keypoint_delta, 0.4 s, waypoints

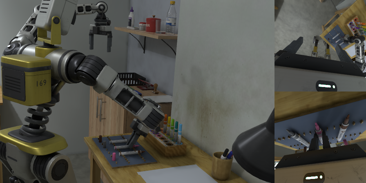R -1 624 1508, -46 87 -19, 38 0 -93, 14. L -184 200 1764, 0 100 0, 81 0 -58, 110. Base. Camera 1400, 1 23 97, 100 -6 0

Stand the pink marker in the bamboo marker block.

R505421507587530523577531548
